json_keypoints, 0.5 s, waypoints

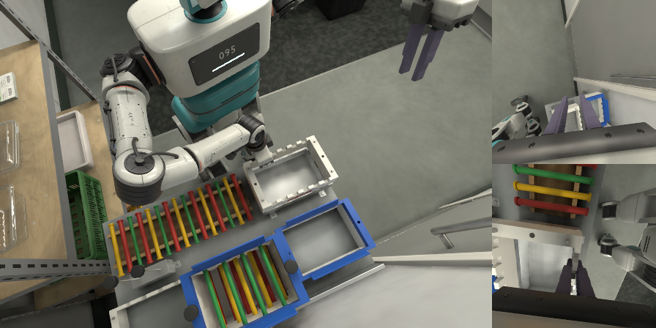R 325 -3 93, 4 17 -98, -98 20 0, 10. L 448 339 419, 33 -7 -94, 92 -20 34, 30. Base. Camera 589 -220 912, -33 18 -93, 56 82 -4
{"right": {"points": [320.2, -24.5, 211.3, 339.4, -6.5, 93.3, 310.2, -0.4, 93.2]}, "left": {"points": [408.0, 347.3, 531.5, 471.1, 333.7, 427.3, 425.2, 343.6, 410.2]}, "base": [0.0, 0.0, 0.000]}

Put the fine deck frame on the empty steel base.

{"right": {"points": [320.7, -23.4, 194.4, 346.4, -6.7, 76.5, 305.3, 1.8, 76.2]}, "left": {"points": [407.7, 347.4, 531.6, 470.9, 333.8, 427.4, 425.0, 343.7, 410.3]}, "base": [0.2, -0.1, 0.000]}
